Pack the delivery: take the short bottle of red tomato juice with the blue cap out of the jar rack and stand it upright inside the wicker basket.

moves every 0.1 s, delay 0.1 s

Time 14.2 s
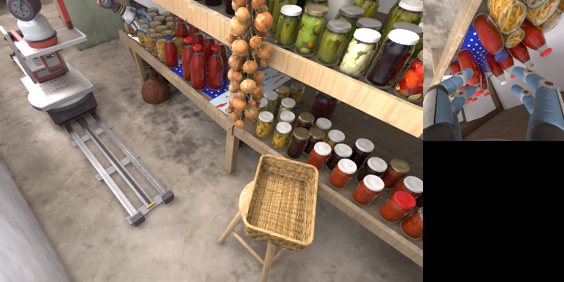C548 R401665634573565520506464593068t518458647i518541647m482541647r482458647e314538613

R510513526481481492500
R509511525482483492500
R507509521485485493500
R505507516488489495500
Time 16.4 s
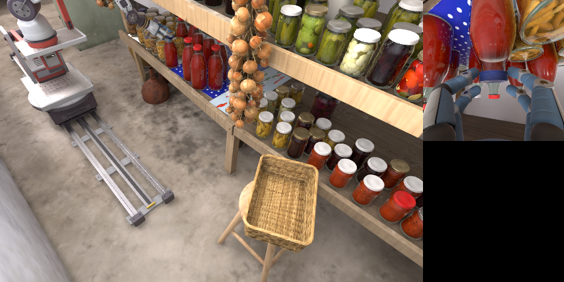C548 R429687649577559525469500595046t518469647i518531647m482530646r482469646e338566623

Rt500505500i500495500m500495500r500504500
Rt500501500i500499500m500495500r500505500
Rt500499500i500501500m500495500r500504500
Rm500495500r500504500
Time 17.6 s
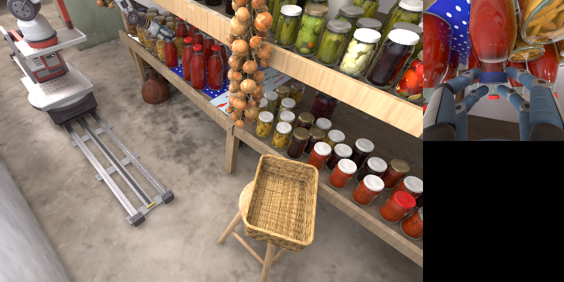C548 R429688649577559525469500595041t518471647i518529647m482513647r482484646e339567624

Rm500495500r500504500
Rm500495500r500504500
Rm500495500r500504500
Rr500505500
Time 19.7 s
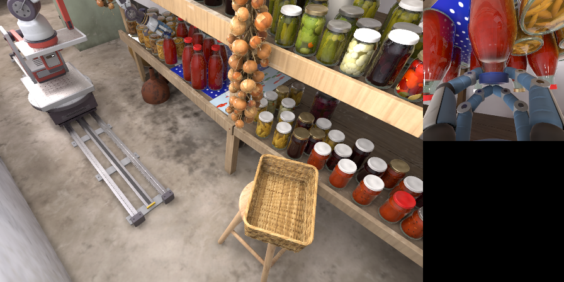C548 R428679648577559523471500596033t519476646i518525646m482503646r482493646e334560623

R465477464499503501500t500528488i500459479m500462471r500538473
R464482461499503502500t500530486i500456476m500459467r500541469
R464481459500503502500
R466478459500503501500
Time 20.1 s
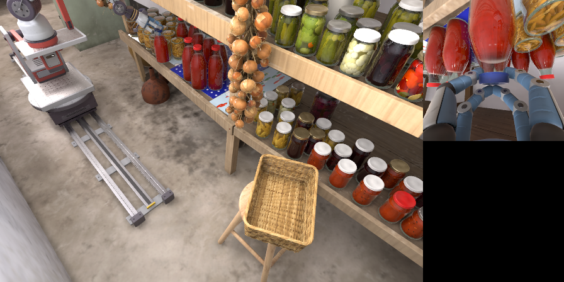C548 R416670634577560520475500597032t519477646i518525646m482503646r482493646e325548615

R467476460499503501500i500456475m500460467
R468476461499503501500
R470477463
R473479466500502502500
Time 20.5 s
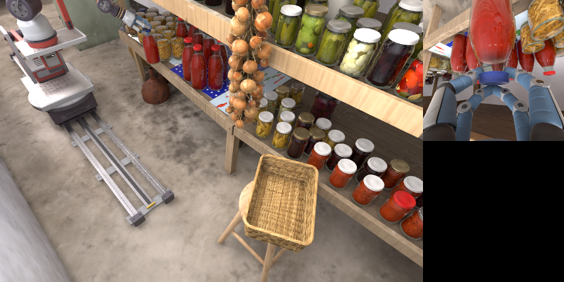C548 R403662618577561517479500598032t519477646i518525646m482502646r482493646e314538606

R479482474500502502500
R485486481
R492492490
R497496496500501500500
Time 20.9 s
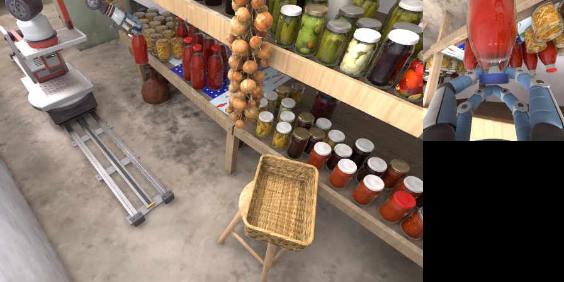C548 R394656606577562515481500598032t519477646i518525646m482502646r482493646e304532600

Ri501456476
hold
hold
Rt499529486i501456475 B501500500
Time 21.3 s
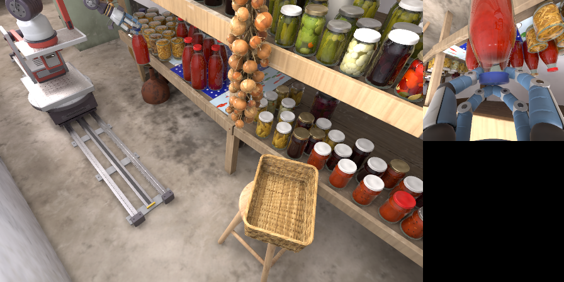C548 R393655605577562514482500598032t519477646i518525646m482502646r482493646e303532600

Ri501456475 B505500499
Ri501456475 B511500498
Ri501456476 B518500497
Ri502456476 B525500496
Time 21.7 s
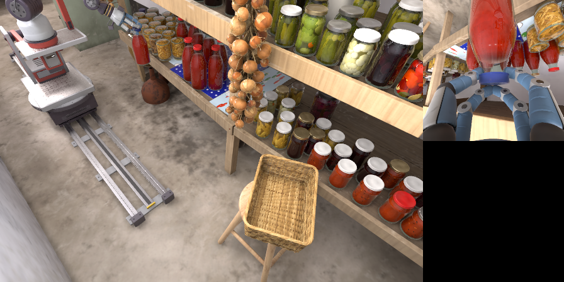C548 R394655604577562514482500598032t519477646i518525646m482502646r482493646e305531598

R499497500499500501500i502456476 B531500494
Ri502456475 B537500493
Ri502456475 B542501492
Ri502456475 B547501492
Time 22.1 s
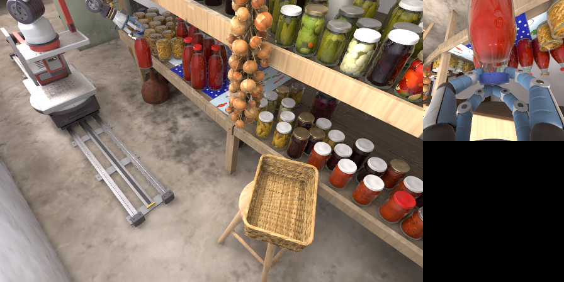C548 R401655592577562513484500599032t519477646i518525646m482502646r482493646e311531588

Ri502456475 B552501491
Ri502456475 B557501490
Ri502456475 B562502489
Ri502456475 B565503488
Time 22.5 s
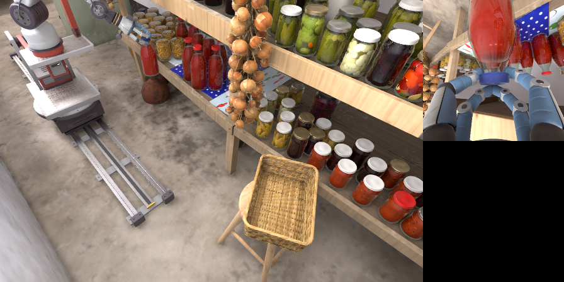C548 R414655572577562511486500599032t519477646i518525646m482502646r482493646e324531570

Ri502456475 B569504487
Ri502456475 B571504487
Ri502456475 B574505486
Ri502456475 B576506486
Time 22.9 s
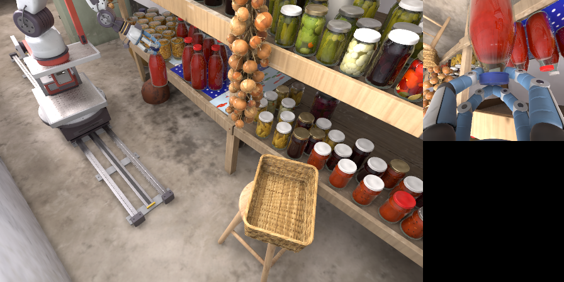C548 R430655545578562508489500599032t519477646i518525646m482502646r482493646e340531547

Ri502456475 B578507486
R499498500i502456475 B579507486
Ri502456475 B579508486
Ri502456475 B579510486
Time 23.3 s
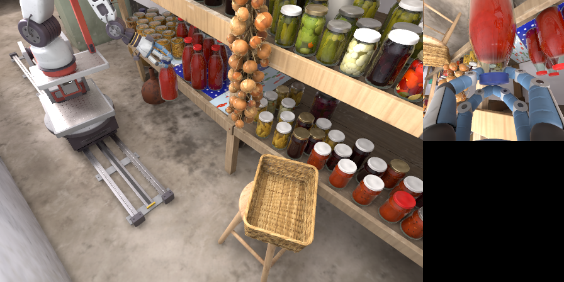C548 R448655515578562505493500600032t519477646i518525646m482502646r482493646e358531520

Ri502456475 B578511486
Ri502456475 B577510486
Ri502456475 B575510486
Ri502456475 B573512487
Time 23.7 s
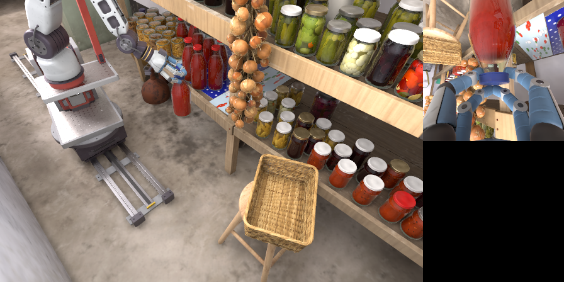C548 R467656484578562502497500600032t519477646i518525646m482502646r482493646e377531492

Ri502456475 B570512487
Ri502456475 B567512488
Ri502456475 B563512488
Ri502456475 B559511489
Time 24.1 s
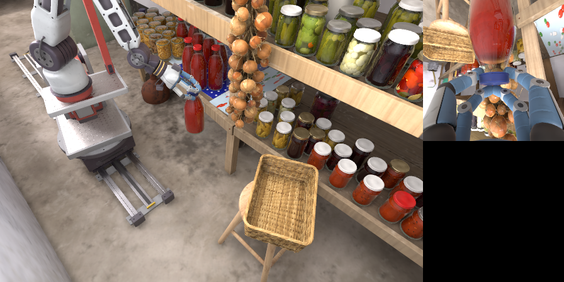C548 R483656456578562499501500600032t519477646i518525646m482502646r482493646e394531467

Ri502456475 B555511489
Ri502456475 B550511491
Ri502456475 B545510492
Ri502456475 B539508493
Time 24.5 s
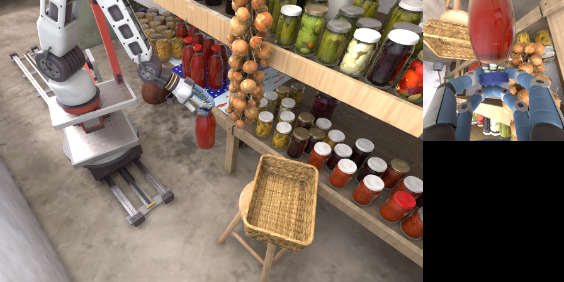C548 R497656434578562497504501600032t519477646i518525646m482502646r482493646e407531448

Ri502456475 B534508494
Ri502456475 B528507495
Ri502456475 B522506496
Ri502456475 B516504497
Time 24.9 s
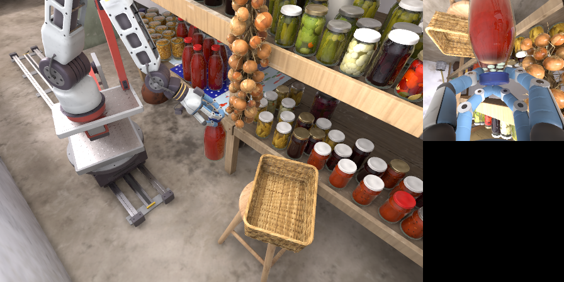C548 R505656420578562495506500600032t519477646i518525646m482502646r482493646e416531436

Ri502456475 B510502498
Ri502456475
Ri502456475
Ri502456475
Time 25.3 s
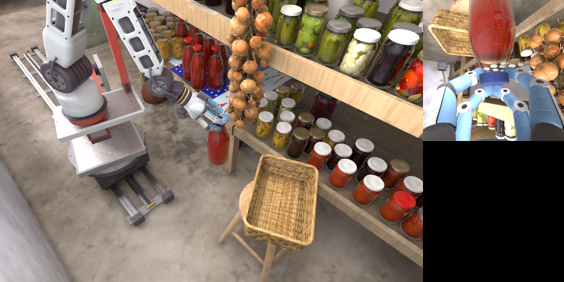C548 R507656415578562495506501600032t519477646i518525646m482502646r482493646e419531431

Ri502456475
Rt499528487i502456475
Ri502456475
Ri502456475
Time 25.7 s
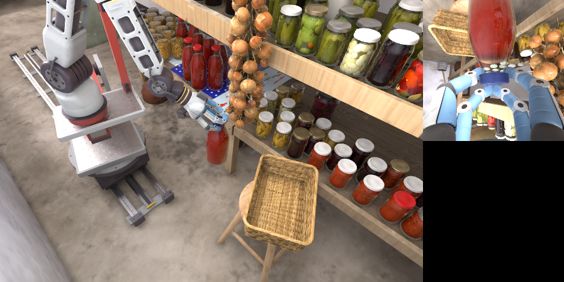C548 R507656415578562495506500600032t519477646i518525646m482502646r482493646e418531432

Ri502456475
Ri502456475
Ri502456475
Ri502456475
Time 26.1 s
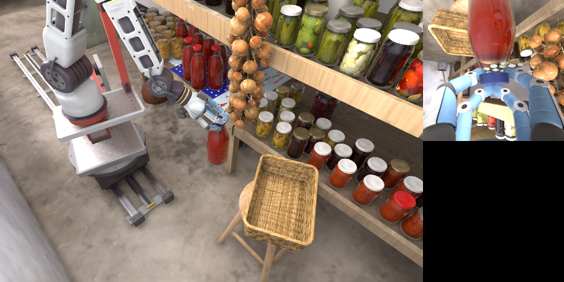C548 R507656415578562495506500600032t518477646i518525646m482502646r482493646e418531431

R504497497i502456475
R511496493i502456475
R521496487500499500500i502456475
R530496482i502456475
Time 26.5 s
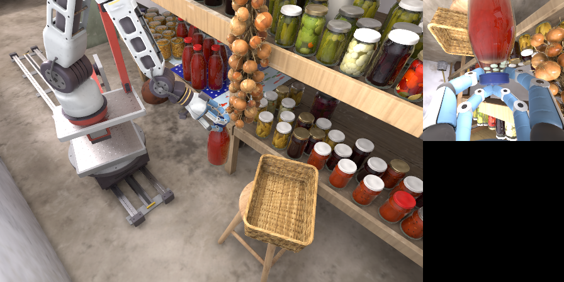C548 R509655414578562495506500600031t518477646i518525646m482502646r482493646e419532431

R538496476i502455474
R544495473499499499500i502456475
R546495472i502456475
R547497471500499499500i502456475
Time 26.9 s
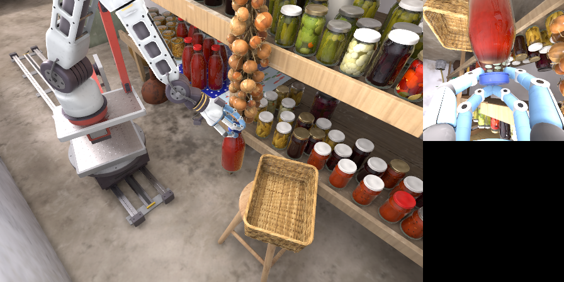C548 R524655405578562496505500600031t518477646i518525646m482502646r482493646e426537426

R547497471500499499500i502456475
R547498471i502456475
R546498472500499499500i502456475
R546500472i502456474
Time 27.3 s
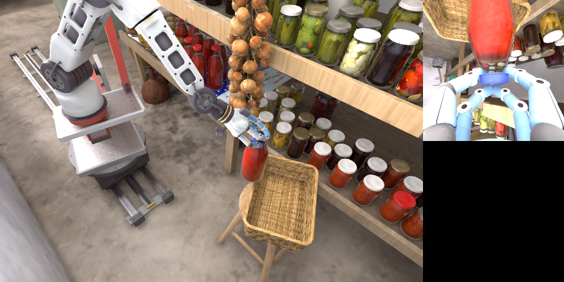C548 R544655394579561497503500600031t518477646i518525646m482502646r482493646e436546420

R544503472499499499500i502456474
R542506475499499499500i502456474
R537512478i502456475
R531518482500499499500i502456475
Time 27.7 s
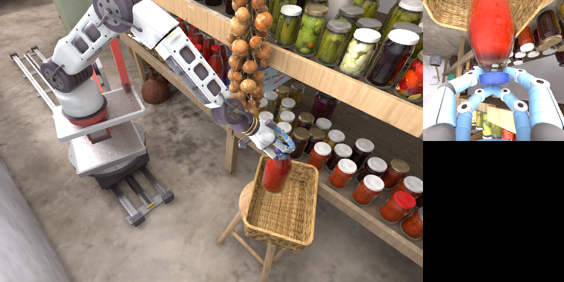C548 R562658383580560499501500600031t518477646i518525646m482502646r482493646e446559414

R520525487i502456475
R509531494i502456475
R501535499500499500500i502456475
R499537501i502456475
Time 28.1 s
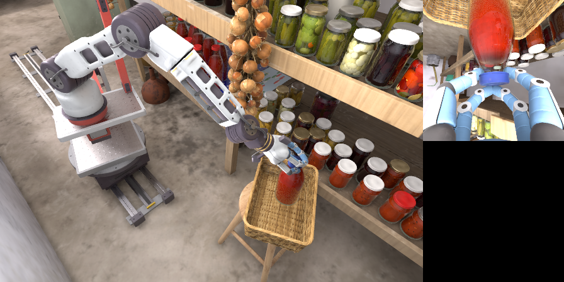C548 R572669378580560500500500600031t518477646i518525646m482502646r482493646e454572409

R498535500500499499500t500528487i502456475
R499533501i502456475
R499528500i502456475
R499523500i502456475
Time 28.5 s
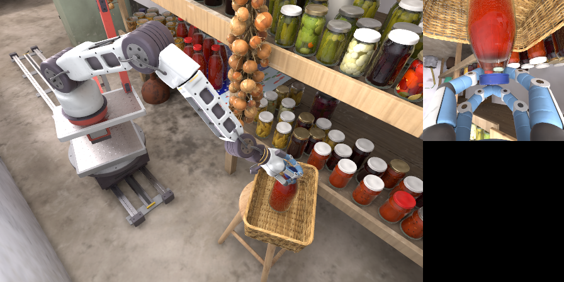C548 R571684378581559501499500600031t518477646i518525646m482502646r482493646e458583406

R499517500i502456475
R499513500i502456474
R499510501i501456474
R499506501i501456475
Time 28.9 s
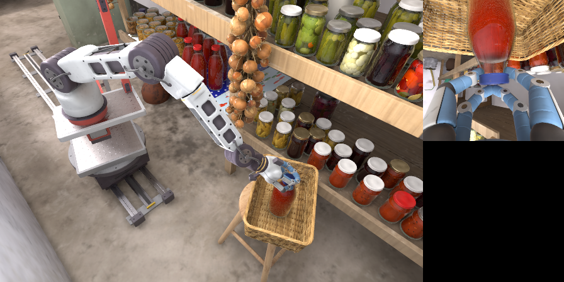C548 R572693378581559501499500600031t518477646i518525646m482502646r482493646e460589405

R499504500i501456475
R498501500i501456474
Ri501456474
Ri501456475
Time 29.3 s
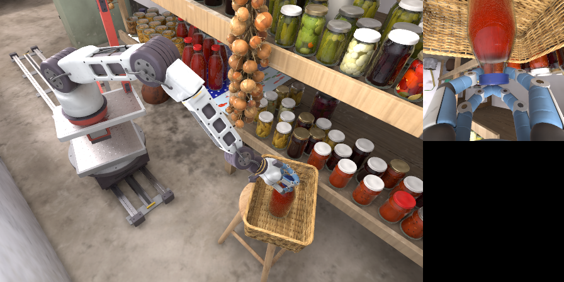C548 R571695378581558501499500600031t518477646i518524646m482502646r482493646e461591405

Rt500529487i501456475
R501503500t500521492i501467485m500469479r500531480
R501501500t500506498i500489497m500490495r500510495
R500500501t500499500i500500501m500500501r500500501
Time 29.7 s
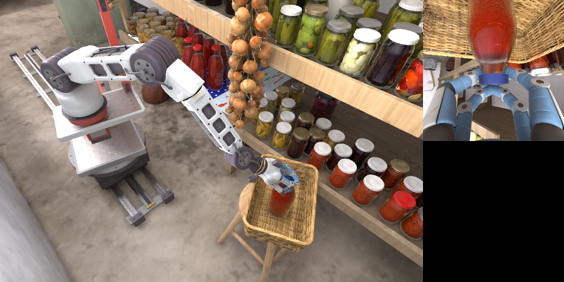C548 R572696378581559501499500600032t518476646i518524645m482503646r482493646e461591405

Ri500501500m500501500r500499500
Rt500501499
R500499500i500501500m500500499r500500499
Rt500499499i500504500m500502499r500498499
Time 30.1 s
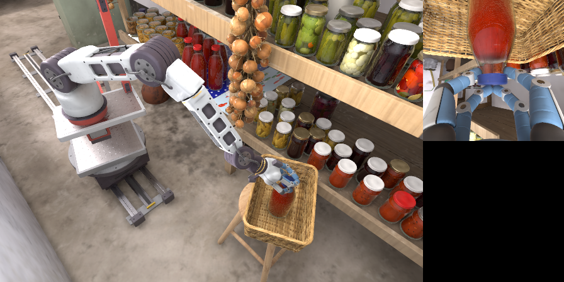C548 R571696378581559501499500600037t518473646i518525646m482505647r482491647e461591405

Rt500495500i500508501m500508500r500492500
Rt500489500i500511500m500515500r500484500
Rt500485500i500512500m500521500r500479500
Rt500486500i500513500m500524500r500478500
